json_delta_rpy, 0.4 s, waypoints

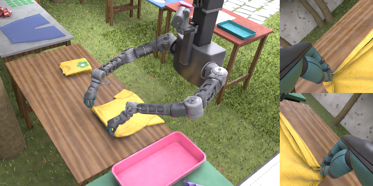R 703 -198 75, 8 5 -100, 87 49 10, 0, tips 15 37 125, 21 51 126, 4 51 127, -12 47 121. L 687 82 75, 8 -2 -100, -97 24 -8, 0, tips 16 -40 125, 21 -51 126, 9 -53 126, -12 -47 122. Base. Camera 1225 1095 1335, -45 -63 -63, -84 54 6

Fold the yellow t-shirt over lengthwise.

{"right": {"position": {"x": 17.6, "y": 0.9, "z": -14.6}, "rotation": {"roll": 0.0, "pitch": -0.5, "yaw": 0.0}, "thumb": {"thumb_x": 5.8, "thumb_y": 45.9, "thumb_z": -26.2}, "index": {"index_x": -3.0, "index_y": -28.3, "index_z": -14.9}, "middle": {"middle_x": 1.6, "middle_y": -15.6, "middle_z": -8.9}, "ring": {"ring_x": 0.0, "ring_y": 0.6, "ring_z": 0.9}}, "left": {"position": {"x": 20.5, "y": 2.1, "z": -14.2}, "rotation": {"roll": 0.0, "pitch": -0.7, "yaw": 0.0}, "thumb": {"thumb_x": 5.8, "thumb_y": -44.8, "thumb_z": -27.7}, "index": {"index_x": -2.9, "index_y": 27.7, "index_z": -15.0}, "middle": {"middle_x": -4.0, "middle_y": 14.0, "middle_z": -7.9}, "ring": {"ring_x": 0.0, "ring_y": -0.7, "ring_z": 0.0}}, "base": {"forward": -0.1, "left": 0.0, "turn_left": 0.0}}
